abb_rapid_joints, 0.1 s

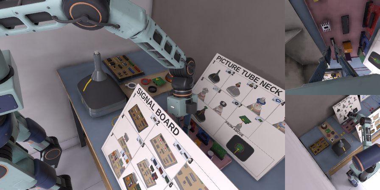R joints 40 70 28 70 -66 56 -79, 556 -369 54, -10 -41 -90, 99 4 -13, 14. Torso joints 423. Base. Camera 181 -629 624, 43 64 -64, 86 -51 6
MoveAbsJ [40.0,70.2,27.5,70.0,-66.0,56.5,-79.1], vmax, fine, tool0;
g_MoveTo 14.2;
Set_torso [422.7];
Set_base [0.0,0.0,0.0];

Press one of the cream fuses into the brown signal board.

MoveAbsJ [39.6,70.8,26.8,69.8,-66.8,55.6,-78.1], vmax, fine, tool0;
